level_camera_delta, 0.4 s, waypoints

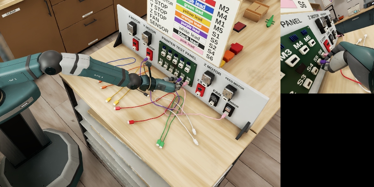R 177 933 813, 64 39 66, 71 3 -70, 8, tips 15 30 124, 15 64 125, 6 43 72. Base. Camera 1009, -1 78 62, 100 1 0

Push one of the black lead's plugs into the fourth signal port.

R480480480500500500505t500496500i500503500m500500502 B500500500
